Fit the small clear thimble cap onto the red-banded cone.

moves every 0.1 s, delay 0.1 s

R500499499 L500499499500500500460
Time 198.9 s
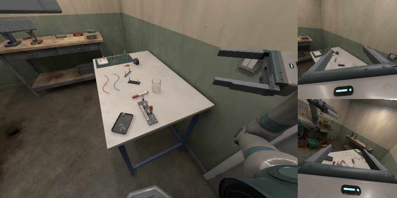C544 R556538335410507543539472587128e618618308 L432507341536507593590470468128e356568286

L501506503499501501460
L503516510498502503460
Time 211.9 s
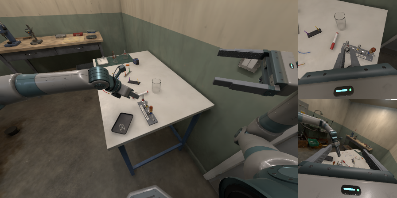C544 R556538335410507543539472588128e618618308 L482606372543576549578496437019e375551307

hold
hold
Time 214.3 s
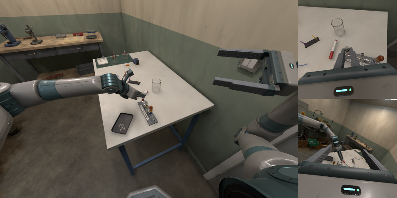C544 R556538335410507543539472588128e618618308 L491613381547571552574500433019e382558311

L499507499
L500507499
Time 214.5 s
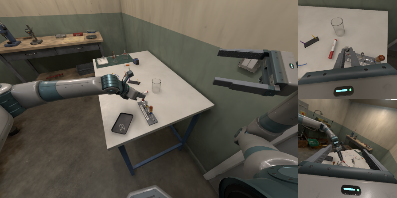C544 R556538335410507543539472588128e618618308 L491614381547571552574500433019e382558311

L500506499
L500507499
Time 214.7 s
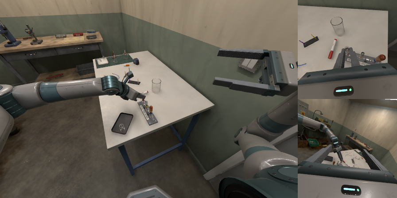C544 R556538335410507543539472588128e618618308 L491615381548570553574500433019e382559311

L499510499
L499512499
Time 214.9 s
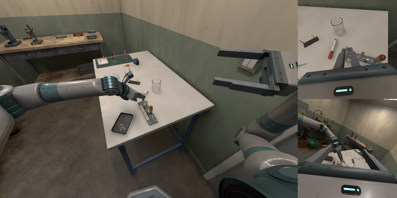C544 R556538335410507543539472587128e618618309 L491615382548570553574500433019e382560312

L499514499
L499516499
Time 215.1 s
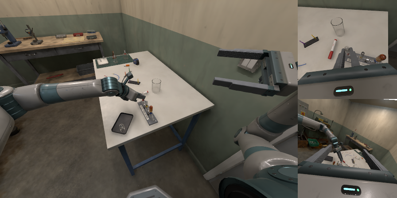C544 R556539335410507543539472587128e618618309 L491615382548569554574500433019e381561311

L499518499
hold
